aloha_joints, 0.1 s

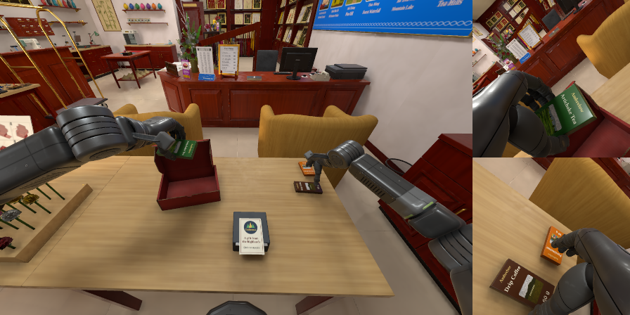R joints 58 48 -54 86 47 -66 35, 597 -319 898, 1 0 -100, 100 -6 1, 96, tips 15 -11 123, 21 105 125, 4 106 126, -13 106 122, -28 104 103. L joints 84 60 -60 131 51 -78 58, 471 190 1125, 37 -6 -93, -91 16 -37, 52, tips 16 -13 124, 21 -80 126, 5 -80 125, -12 -80 122, -27 -77 109. Torso joints 299. Base. Head 2 38. Camera 96 3 1400, 77 2 -64, 3 -100 0
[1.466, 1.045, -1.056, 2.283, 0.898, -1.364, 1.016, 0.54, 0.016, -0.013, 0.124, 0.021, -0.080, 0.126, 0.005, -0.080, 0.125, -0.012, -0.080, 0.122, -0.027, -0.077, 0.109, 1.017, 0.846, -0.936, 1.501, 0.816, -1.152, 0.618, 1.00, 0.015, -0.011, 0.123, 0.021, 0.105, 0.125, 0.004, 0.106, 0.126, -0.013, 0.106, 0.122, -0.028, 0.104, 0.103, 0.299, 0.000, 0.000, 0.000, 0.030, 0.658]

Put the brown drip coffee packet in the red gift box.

[1.466, 1.045, -1.056, 2.283, 0.899, -1.364, 1.016, 0.39, 0.016, -0.034, 0.121, 0.021, -0.069, 0.125, 0.005, -0.072, 0.124, -0.012, -0.078, 0.122, -0.027, -0.076, 0.109, 0.947, 0.823, -0.950, 1.455, 0.769, -1.067, 0.626, 0.91, 0.015, -0.001, 0.125, 0.021, 0.100, 0.125, 0.004, 0.101, 0.126, -0.013, 0.102, 0.122, -0.028, 0.101, 0.104, 0.299, 0.000, 0.000, 0.000, 0.030, 0.658]
